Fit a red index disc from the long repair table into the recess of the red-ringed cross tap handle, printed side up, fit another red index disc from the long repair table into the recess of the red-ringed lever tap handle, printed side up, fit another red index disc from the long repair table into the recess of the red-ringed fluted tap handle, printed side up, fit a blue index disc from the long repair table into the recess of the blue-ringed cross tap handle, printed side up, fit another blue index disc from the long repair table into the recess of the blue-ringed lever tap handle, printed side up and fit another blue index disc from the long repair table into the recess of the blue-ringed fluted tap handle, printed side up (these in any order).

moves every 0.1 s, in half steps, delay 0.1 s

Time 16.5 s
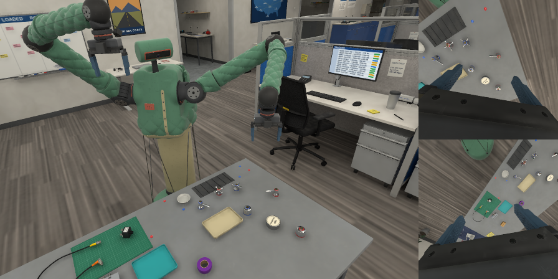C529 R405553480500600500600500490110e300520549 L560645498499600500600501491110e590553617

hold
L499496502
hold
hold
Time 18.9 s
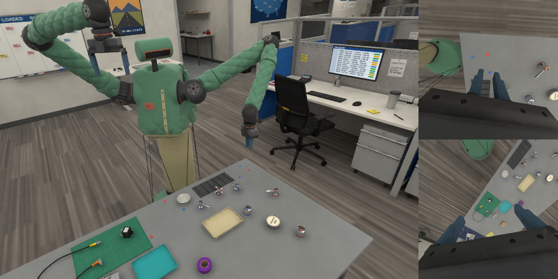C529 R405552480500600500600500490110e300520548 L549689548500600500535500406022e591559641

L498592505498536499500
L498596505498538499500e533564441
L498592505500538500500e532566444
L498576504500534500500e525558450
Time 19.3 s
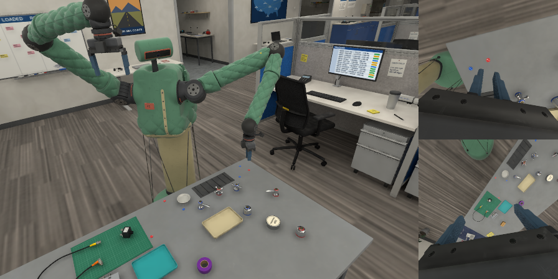C529 R405552480500600500600500490110e300520548 L548709548500600500508500400022e597570629

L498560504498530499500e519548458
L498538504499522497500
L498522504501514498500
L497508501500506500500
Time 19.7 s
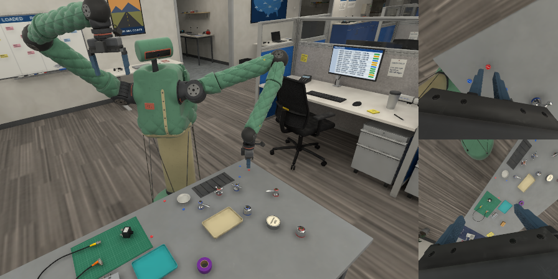C529 R405552480500600500600500490110e300520548 L548719549500600500491500400022e600576623

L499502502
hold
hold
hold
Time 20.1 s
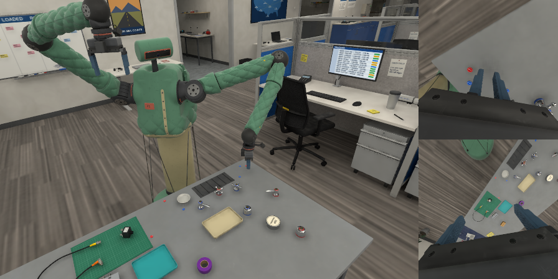C529 R405552480500600500600500490110e300520548 L548720549500600500491500400022e600577623

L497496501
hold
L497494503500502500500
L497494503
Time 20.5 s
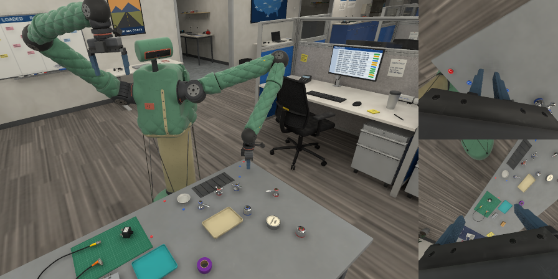C529 R405552480500600500600500490110e300520548 L548719548500600500490500400022e600576623

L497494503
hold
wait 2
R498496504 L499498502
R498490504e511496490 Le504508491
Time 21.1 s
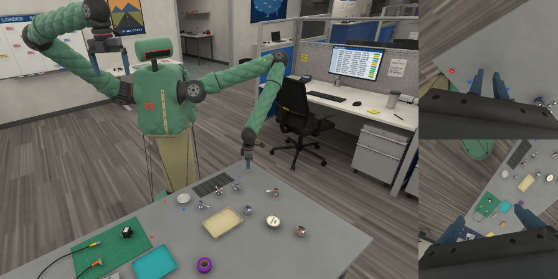C529 R405552480500600500600500490110e300520548 L548719548500600500490500401022e600576623

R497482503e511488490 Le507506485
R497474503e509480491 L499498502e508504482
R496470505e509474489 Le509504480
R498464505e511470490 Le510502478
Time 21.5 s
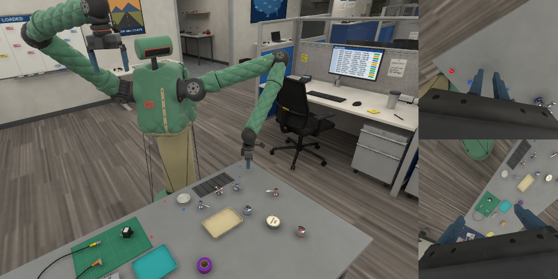C529 R405548480500600500600500490110e300515548 L548719548500600500490500401022e601575621

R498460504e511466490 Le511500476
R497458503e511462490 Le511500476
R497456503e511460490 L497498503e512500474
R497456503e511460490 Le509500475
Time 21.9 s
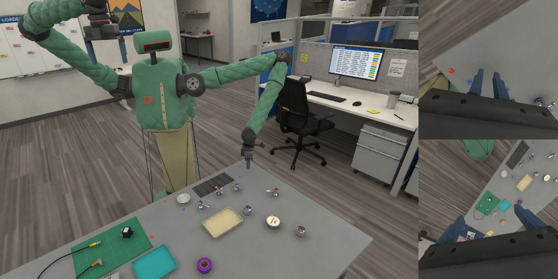C529 R405539480500600500600500490110e300507549 L548719548500600500490500401022e603573617

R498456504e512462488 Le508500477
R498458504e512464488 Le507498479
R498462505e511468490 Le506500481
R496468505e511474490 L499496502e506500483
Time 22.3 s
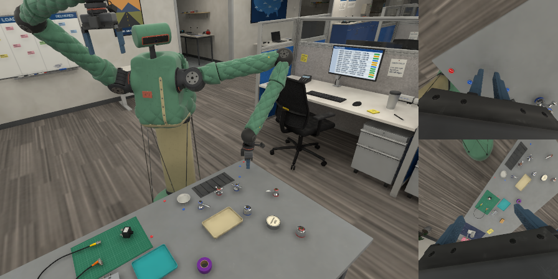C529 R406531480500600500600500490110e300499548 L548719548500600500490500401022e604572614

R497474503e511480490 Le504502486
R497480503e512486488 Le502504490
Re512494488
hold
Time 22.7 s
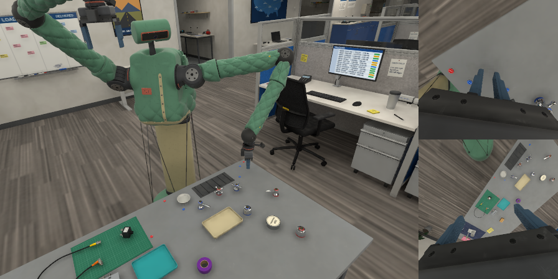C529 R405528480500600500600500490110e300495548 L548719548500600500490500401022e605571612

hold
hold
L498474505
L496454514
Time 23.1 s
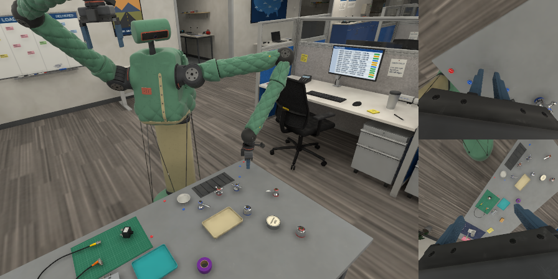C529 R406528480500600500600500490110e300495548 L548718549500600500490500401022e604570613

L489444539
L484450565
L478474587
L478506593500498500500
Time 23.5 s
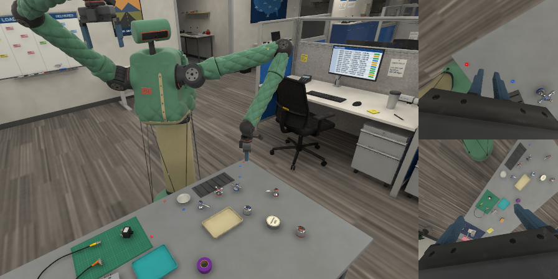C529 R405528480500600500600500490110e300495549 L545709561500600500490500401022e602557619

R499496502 L482534573
L489548543500500500500
L495542520
L499526508
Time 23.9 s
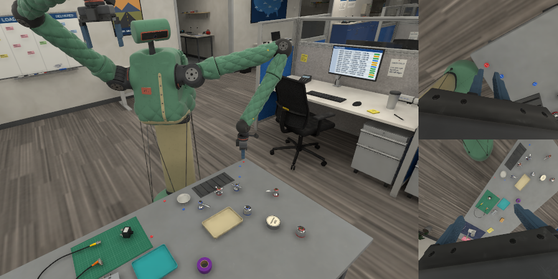C529 R406527480500600500600500490110e300495548 L543718571500600500490500400022e603562617

L498512504
hold
hold
hold
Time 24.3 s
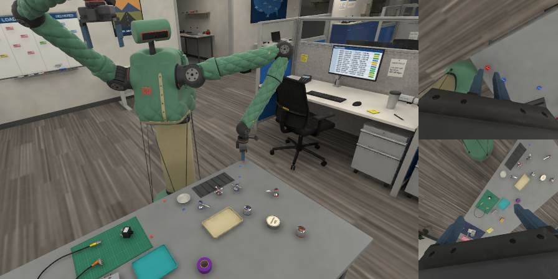C529 R405527480500600500600500490110e300495548 L543719571500600500490500400022e603563616

hold
hold
hold
hold
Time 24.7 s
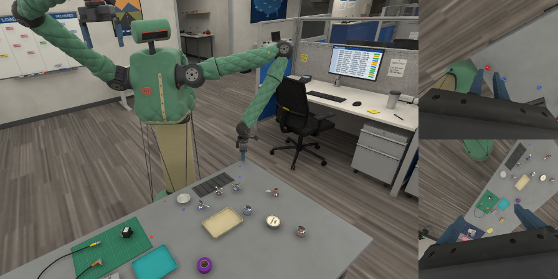C529 R406527480500600500600500490110e300495548 L543720571500600500490500400022e603563616

L496510505
L496522505
L496522505e507532494
L497514503
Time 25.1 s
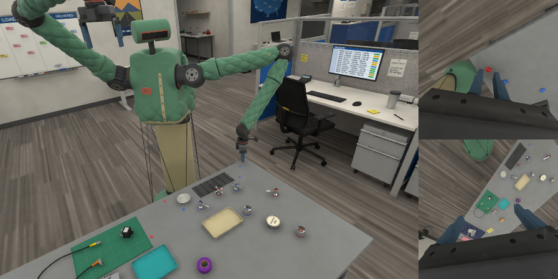C529 R405527480500600500600500490110e300495548 L543723572500600500490500400022e604567615

L499508502
L499506502
L497504501
L497504503
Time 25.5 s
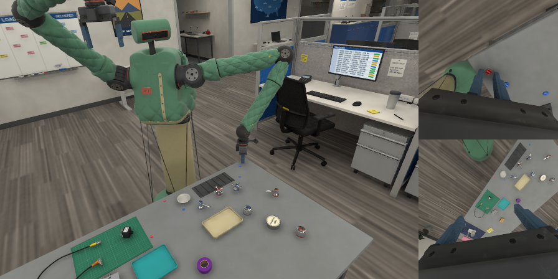C529 R405527480500600500600500490110e300495548 L543725571500600500490500400022e604569615

hold
hold
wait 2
L499498502498500499497
hold
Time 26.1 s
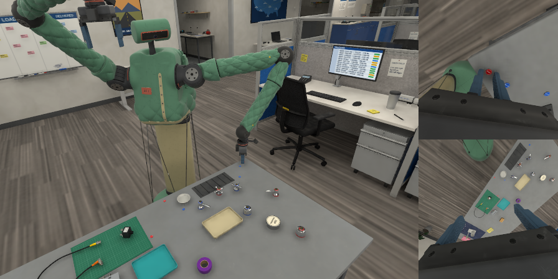C529 R405527480500600500600500490110e300495548 L543726572500600500491500400019e604570615

L500500500500500500497
hold
L497498501500500500497
hold
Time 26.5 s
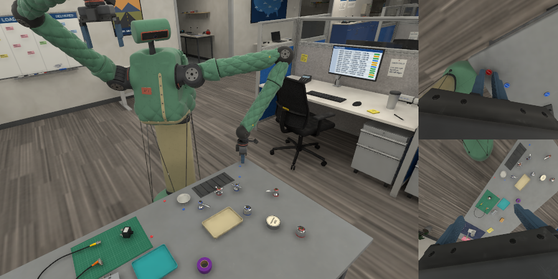C529 R405527480500600500600500490110e300495548 L543726572500600500491500400013e604570615

L499498502498500499497
hold
hold
L499498502500500500496
L499498502500500500508
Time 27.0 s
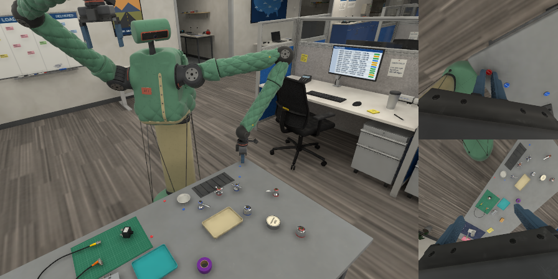C529 R405527480500600500600500490110e300495548 L543726572500600500491500400013e604569615

hold
hold
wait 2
L500478500
L500456496
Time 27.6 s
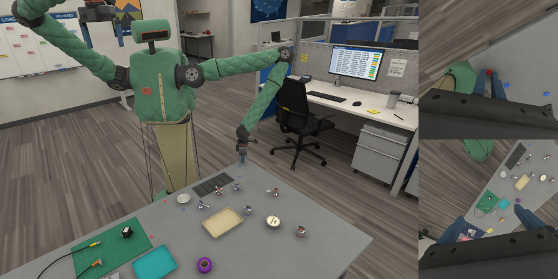C529 R405527480500600500600500490110e300495548 L543725571500600500491500400013e604568615

L506434481
L513426462
L525436435
L532460414e500502496
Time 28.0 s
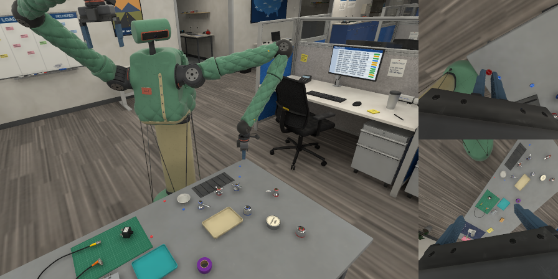C529 R405527480500600500600500490110e300495548 L545712565500600500491500400013e602558619

L539480399e507528485
L540494397e510544478
L539498399
L539496399
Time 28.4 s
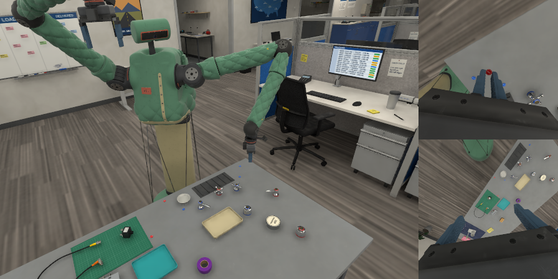C529 R406528480500600500600500490110e300495548 L554709544500600500491500400013e603564616

L539494399
L536494402
L537496398
L540496397
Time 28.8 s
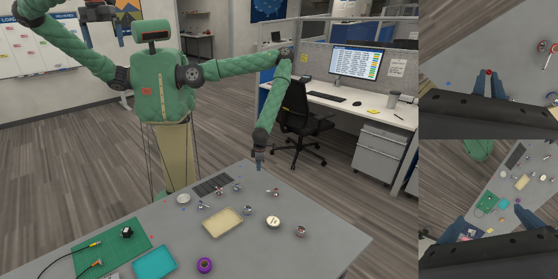C529 R405527480500600500600500490110e300495549 L562709522500600500490500400013e605574609

L539498399
L537498403
L533500416
L525502435
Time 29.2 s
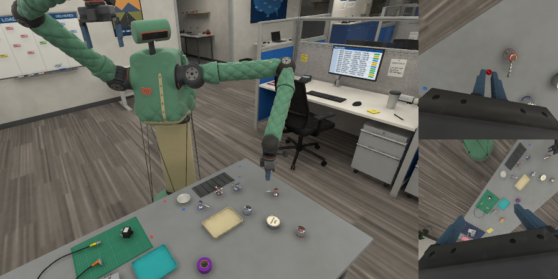C529 R406527480500600500600500490110e300495549 L570709501499600500490500400013e605587602

L515504461499500497500
L506502476
L504500491
L499500497
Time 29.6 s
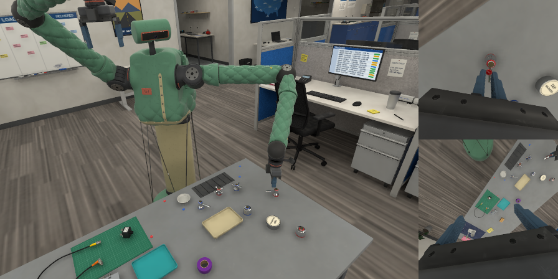C529 R405527480500600500600500490110e300495549 L574710492500600500490500400013e605593599

hold
hold
hold
hold
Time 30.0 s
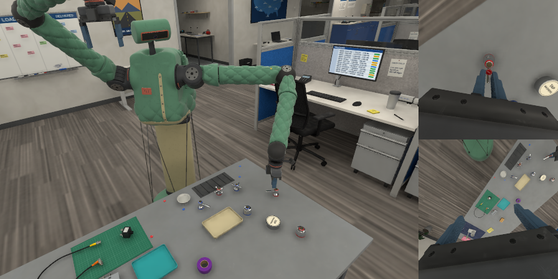C529 R405527480500600500600500490110e300495549 L574711492500600500490500400013e605593598

hold
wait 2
L500496504
hold
hold
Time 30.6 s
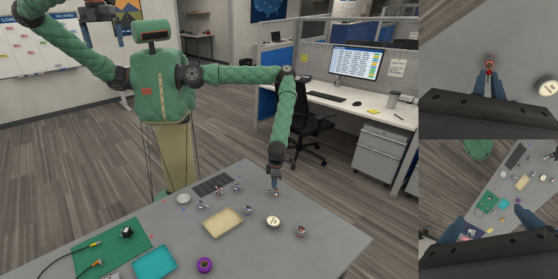C529 R405527480500600500600500490110e300495549 L574711492500600500490500400013e605593598

hold
L504504502
L509512500
L509514500
L506512501
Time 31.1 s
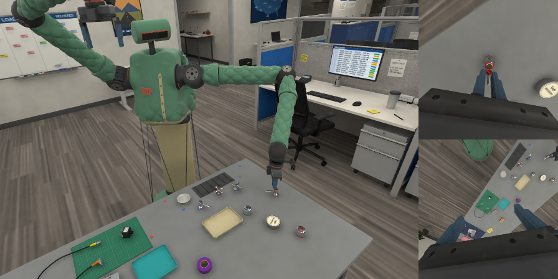C529 R405527480500600500600500490110e300495549 L575713492500600500490500400013e605594598

L504508502500500500500
L501504503
hold
L498498504500500500510
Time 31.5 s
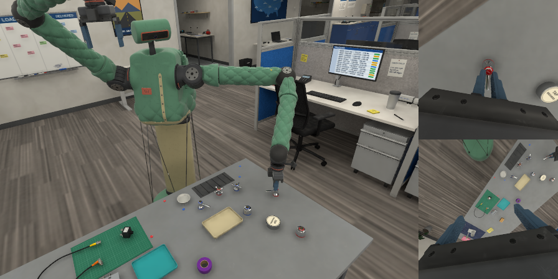C529 R406527480500600500600500490110e300495549 L576715492500600500490500400013e605595597

L499498502500500500504
hold
L498496504
L499496506
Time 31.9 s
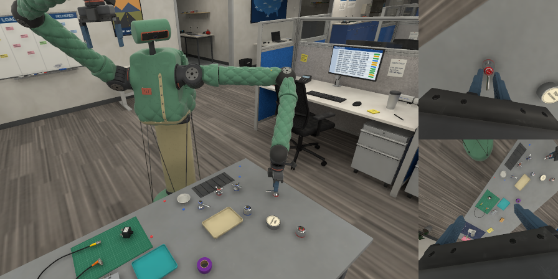C529 R405527480500600500600500490110e300495549 L576716492500600500490500400017e605595597

L499496506
L499494506
L498492505
L498490504500500500505
